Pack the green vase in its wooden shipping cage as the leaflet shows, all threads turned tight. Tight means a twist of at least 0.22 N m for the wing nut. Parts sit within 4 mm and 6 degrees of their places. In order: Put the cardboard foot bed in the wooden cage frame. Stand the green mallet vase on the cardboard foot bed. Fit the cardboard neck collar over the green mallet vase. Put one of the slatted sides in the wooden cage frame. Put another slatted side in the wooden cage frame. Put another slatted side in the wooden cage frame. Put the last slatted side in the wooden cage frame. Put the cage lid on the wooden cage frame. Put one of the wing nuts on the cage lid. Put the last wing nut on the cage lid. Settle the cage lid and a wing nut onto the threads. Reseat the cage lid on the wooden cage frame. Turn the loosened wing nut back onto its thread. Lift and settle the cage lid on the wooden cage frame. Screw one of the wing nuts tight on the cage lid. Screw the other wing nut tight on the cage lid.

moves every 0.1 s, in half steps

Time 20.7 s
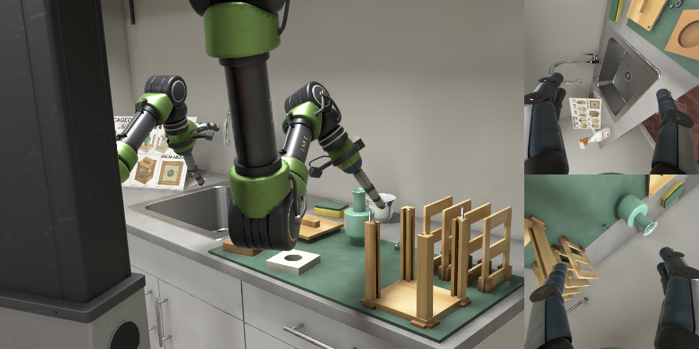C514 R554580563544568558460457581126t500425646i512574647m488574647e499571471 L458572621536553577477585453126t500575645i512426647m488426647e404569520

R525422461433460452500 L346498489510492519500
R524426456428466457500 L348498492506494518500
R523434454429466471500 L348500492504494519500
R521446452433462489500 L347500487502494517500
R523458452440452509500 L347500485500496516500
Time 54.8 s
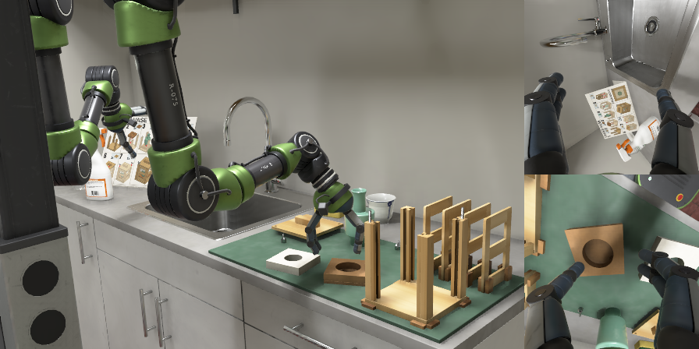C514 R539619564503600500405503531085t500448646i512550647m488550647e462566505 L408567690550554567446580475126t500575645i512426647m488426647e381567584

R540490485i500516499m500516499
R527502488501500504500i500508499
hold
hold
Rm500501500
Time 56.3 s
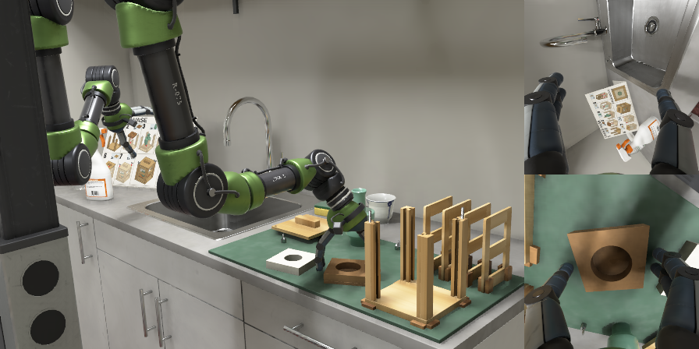C514 R544631562500600500405500531108t500437646i512562647m488562646e466566507 L408567690550554567446580475126t500575645i512426647m488426647e381567584

R498510498t500511500i500488500m500489500
Rt500504500i500495500
Rt500503500
Rt500516500i500488501m500487501
Rt500529498i500478500m500478500
Rt500533497i500475499m500474499
Rt500531497
Rt500525498i500479499m500478499
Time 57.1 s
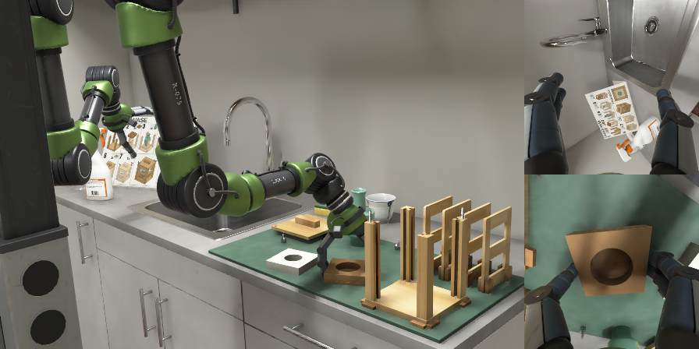C514 R544632562500600500405500531088t500447645i512552647m488552646e466566507 L408567690550554567446580475126t500575645i512426647m488426647e381567584

Rt500520500i500483500m500482500
Rt500514500i500488500m500487500
R498494498t500511500i500490500m500489500
R500488498t500510500i500491500m500490500
R500466500t500511501
R500444500
R498410500
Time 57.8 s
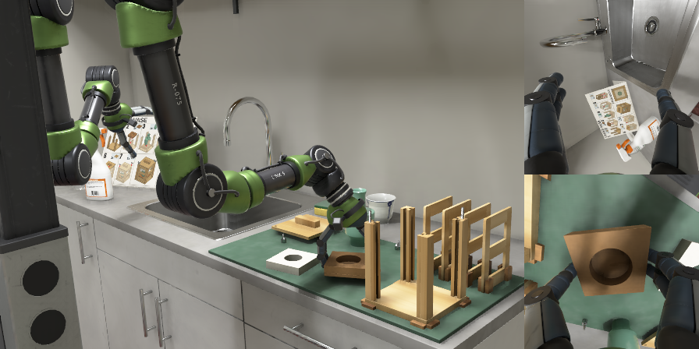C514 R544626562500600500405500531090t500446645i512552647m488552646e465566507 L408567690550554567446580475126t500575645i512426647m488426647e381567584

R498388498t500513500m500489500
R501368494t500515500i500489500m500488500
R507362487500502500500
R518366473500508500500
R530374458500514502500t500513500i500490500m500489500
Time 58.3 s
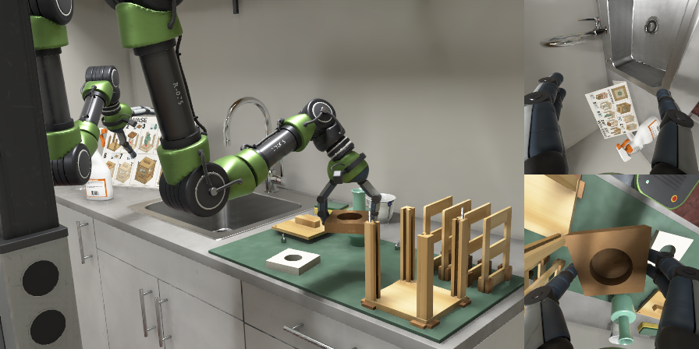C514 R546599559501600501406500533089t500446645i512552647m488552646e467566508 L408567690550554567446580475126t500575645i512426647m488426647e381567584

R547384439498520502500t500513501
R559394423498526502500t500512501i500491500m500490500
R568410411498530500500
R574424402500534500500
R578448395500534500500i500490500m500489500
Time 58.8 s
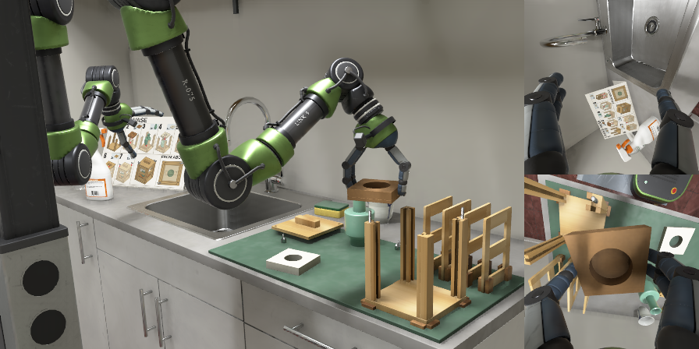C514 R559579542500600501415500552089t500446645i512552646m488552646e477563511 L408567690550554567446580475126t500575645i512426647m488426647e381567584

R578470393500536500500t500514500
R571498404498532500500
R560520419498526500500t500514501
R539532445498518500500
R522534468t500512501
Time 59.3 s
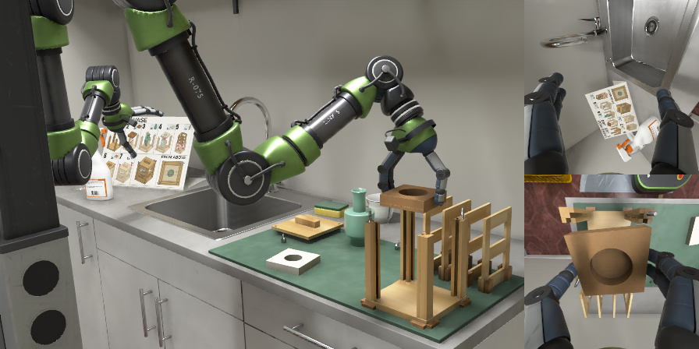C514 R573580525499600500427499568089t500446645i512552646m488552646e486561509 L408567690550554567446580475126t500575645i512426647m488426647e381567584

R507522487
R499512494t500514500
Ri500489500m500488500
Rt500515500
Rt500514500
Rt500513501i500490501m500489501
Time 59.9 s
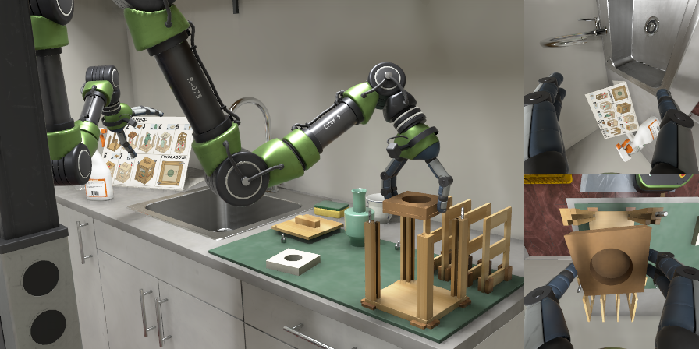C514 R573583524500600500427500568089t500446645i512552646m488552646e486561508 L408567690550554567446580475126t500575645i512426647m488426647e381567584

R498508500t500512501
R498518500500502498500i500491501m500490501
R496540499t500514500i500489500m500488500
R496560499t500518500i500486500m500485500
R496584499t500520500i500485500m500484500
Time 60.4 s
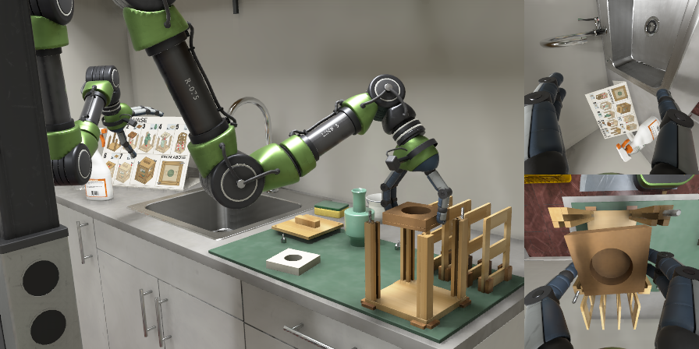C514 R573590524501600500428500569089t500446645i512552647m488552646e484562507 L408567690550554567446580475126t500575645i512426647m488426647e381567584

R498598500t500519500
R498610500t500518500i500486500m500485500
R498616500t500517500
R498612500498504498500i500487500m500486500
R496606499498506498500t500516500
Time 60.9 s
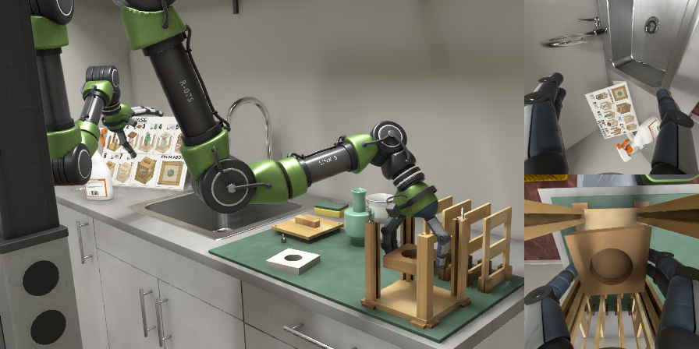C514 R573614524501600499428501570089t500447645i512552647m488552646e480563506 L408567690550554567446580475126t500575645i512426647m488426647e381567584

R497590497500510498500
R497574497500510498500i500488500
R498554498500510498500
R498538500500506500500
R500522500
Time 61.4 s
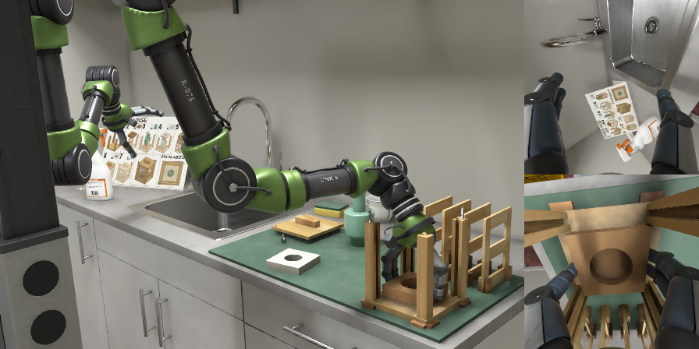C514 R573628524501600499433501574089t500447645i512552647m488552646e480563506 L408567690550554567446580475126t500575645i512426647m488426647e381567584

R498512498
R498504498
hold
Rt500515500m500487500
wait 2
Rt500508500i500493500m500493500
R498498498t500501500i500499500m500499500
Rt500499500i500501500m500501500
Rt500498500i500503500m500502500
Rt500497500i500503500m500503500
